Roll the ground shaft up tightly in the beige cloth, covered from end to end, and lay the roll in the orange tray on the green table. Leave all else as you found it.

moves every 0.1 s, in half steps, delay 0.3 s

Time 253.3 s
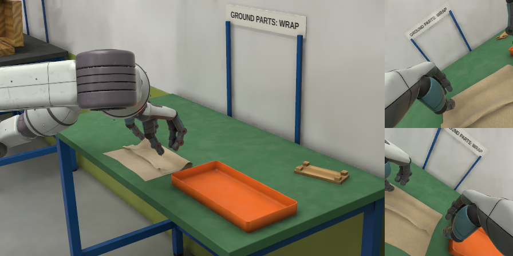C520 R476656647513599509583484553022t521537654i530579654m506579654e452572517 L458667707529594519421535450022t521463654i530421655m506421654e321673717

R526462437490500513500e471510445 L558508502507500488500
R519472454494500508500 L549508503506500490500
R512484470496500505500 L534506501503500493500
R505492487 L517504501
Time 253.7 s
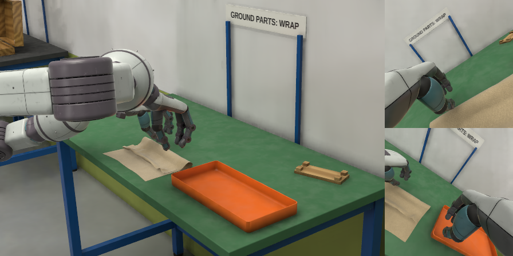C520 R481646631503600502584497554022t521537654i530579654m506579654e444572502 L471669707537590524424544452022t521463654i530421655m506421654e328673713

hold
L499500502501500498500
Le498496506
hold
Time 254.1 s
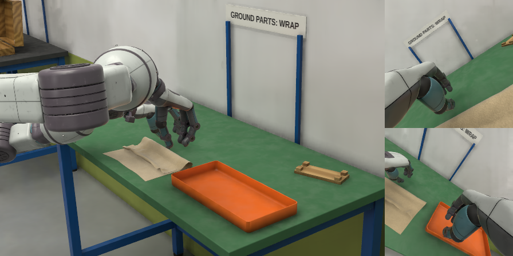C520 R483644627500600500584499554022t521537654i530579654m506579654e442573499 L476669707539589525425546453022t521463654i530421655m506421654e330673711

hold
Lt502499500i500498500
Lt525489498i501482502m500490504
Lt553468486i504443495m499465507
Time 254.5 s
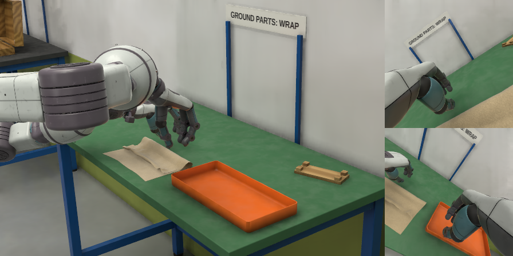C520 R483644627500600500584500554022t521537654i530579654m506579654e442573499 L476669708540588525425547453022t521463654i530421655m506421654e330672712

Lt560446467i506421478m500428497
Lt537434451i506428465m501406471
Lt497437450i504460472
Lt485461469i502483485m501467476
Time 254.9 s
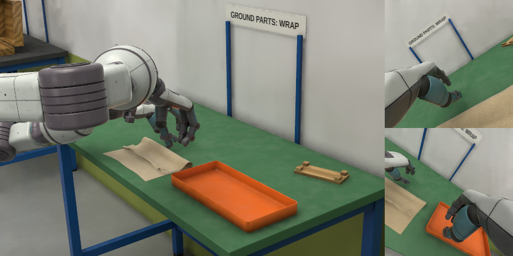C520 R483644627500600500584500554022t521537654i530579654m506579654e442573499 L476669708540588525426547453040t574435641i533366651m505382661e330673711

Lt489483486i501493493m500492491
Lt494495497m500496494
Ri500501500 Lt496499500i501497496
Rt500492501i500510502m500505501 Lt497499500i500498497
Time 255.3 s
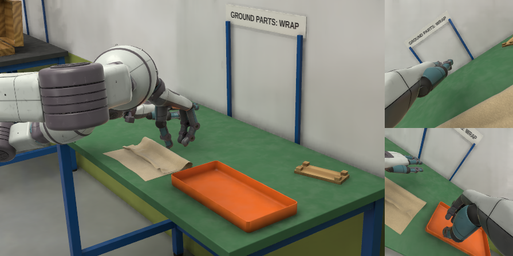C520 R483644627500600500584500554022t521537654i530579654m506579654e442573499 L476669708540588525426547453035t576374593i537323621m506314630e330673711

Rt500476503i502527504m500520503
Rt500461501i503537502m502537503 Li500498497
Rt500460497i503535498m503539500 Li501497497
Rt500472495i502524495m503529497
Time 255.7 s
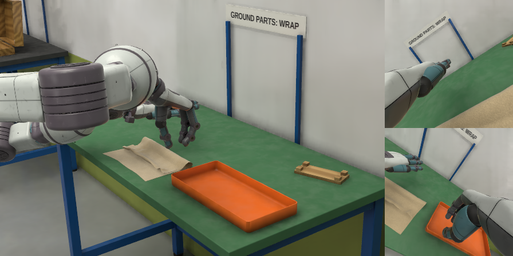C520 R483644627500600500584500554040t521528655i530591657m506586656e442573499 L476669708540588525426547453034t572372592i537324622m506311626e330673711

Rm501517497
Li500499498
Rm500503499 Li499500500
Li500501501
